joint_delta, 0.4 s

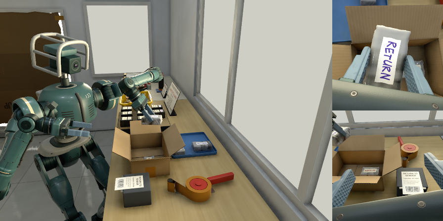R joints 31 39 -1 143 -106 72 -1, 395 -119 292, 59 77 -24, 80 -57 17, 110. L joints 120 51 -97 131 -99 103 107, 410 235 234, 49 32 -81, 54 -84 -1, 52. Torso joints 292. Base. Camera 1164 -539 690, -60 71 -36, 76 64 -1

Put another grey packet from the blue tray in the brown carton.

R503500500499501501501500 L387450399517380482700497 T499 B500500500
